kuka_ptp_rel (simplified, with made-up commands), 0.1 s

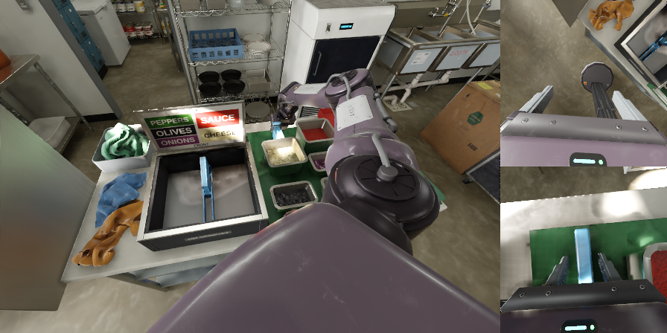R joints 82 67 -122 49 -35 10 -58, 509 -696 97, 31 -24 -92, -60 -80 0, 54. L joints 0 147 32 114 -82 62 137, 366 251 535, 0 0 -100, 0 -100 0, 110. Torso joints 924. Base. Head -47 52. Camera 107 -58 729, 42 -45 -79, -73 -68 0

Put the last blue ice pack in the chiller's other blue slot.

R: PTP_REL {A1 -0.95, A2 -0.70, A3 0.02, A4 -1.07, A5 0.52, A6 0.66, A7 0.28}
R: GRIP(13.9)
